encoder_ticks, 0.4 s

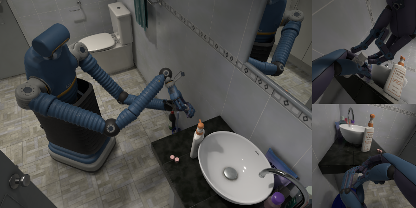R joints 81 -5 -54 75 -7 -115 120, 931 135 821, 57 8 -82, 26 -96 9, 39, tips 15 14 144, 24 69 142, 7 68 142, -9 32 69. L joints 44 7 -12 84 -54 14 141, 969 86 784, 49 -86 16, -69 -50 -52, 0, tips 14 -37 145, 22 -48 141, 5 -45 141, -10 -46 137. Torso joints 157. Camera 1136 -853 1867, -27 64 -72, 94 35 -3
2964,1988,1438,2898,1969,737,3417,39,15,14,144,24,69,142,7,68,142,-9,32,69,2550,2127,1916,3004,1434,2203,3653,0,14,-37,145,22,-48,141,5,-45,141,-10,-46,137,157

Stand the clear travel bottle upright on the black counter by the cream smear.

2936,1966,1492,2919,1892,728,3354,38,15,15,144,24,69,142,7,68,142,-9,31,70,2550,2127,1916,3004,1434,2203,3653,0,16,-55,141,21,-40,138,6,-41,139,-10,-45,136,157
